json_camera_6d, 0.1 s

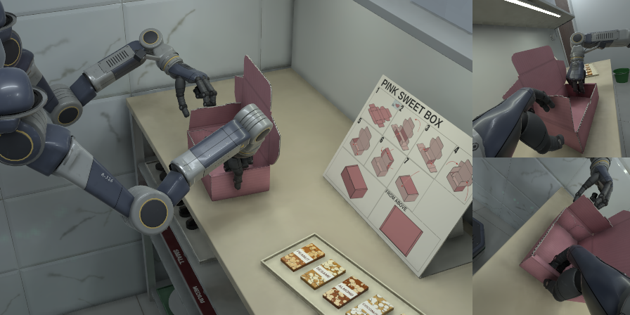R 0 62 1661, 8 87 48, -34 -43 84, 3, tips 16 37 123, 22 55 125, 3 55 122, -11 43 56, -22 42 51. L -106 -128 1809, 20 98 4, -84 15 53, 54, tips 15 -12 124, 23 -81 125, 6 -81 125, -10 -40 66, -21 -39 59. Base. Camera 984, 0 -84 -54
{"right": {"position": [0.000, 0.062, 1.661], "rotation": [-0.937, 0.231, -0.263, -0.341, -0.429, 0.837], "gripper": 0.003, "thumb": [0.016, 0.037, 0.123], "index": [0.022, 0.055, 0.125], "middle": [0.003, 0.055, 0.122], "ring": [-0.011, 0.043, 0.056], "little": [-0.022, 0.042, 0.051]}, "left": {"position": [-0.106, -0.128, 1.809], "rotation": [-0.510, 0.138, -0.849, -0.837, 0.146, 0.527], "gripper": 0.054, "thumb": [0.015, -0.012, 0.124], "index": [0.023, -0.081, 0.125], "middle": [0.006, -0.081, 0.125], "ring": [-0.010, -0.040, 0.066], "little": [-0.021, -0.039, 0.059]}, "base": [0.000, 0.000, 0.000]}

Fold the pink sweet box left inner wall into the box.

{"right": {"position": [0.000, 0.065, 1.663], "rotation": [-0.937, 0.230, -0.264, -0.341, -0.425, 0.838], "gripper": 0.000, "thumb": [0.022, 0.077, 0.100], "index": [0.019, 0.034, 0.114], "middle": [0.005, 0.042, 0.115], "ring": [-0.010, 0.043, 0.056], "little": [-0.022, 0.042, 0.051]}, "left": {"position": [-0.096, -0.121, 1.803], "rotation": [-0.632, 0.176, -0.755, -0.755, 0.080, 0.651], "gripper": 0.055, "thumb": [0.015, -0.013, 0.124], "index": [0.024, -0.083, 0.126], "middle": [0.006, -0.081, 0.126], "ring": [-0.010, -0.040, 0.065], "little": [-0.022, -0.039, 0.059]}, "base": [0.000, 0.000, 0.000]}
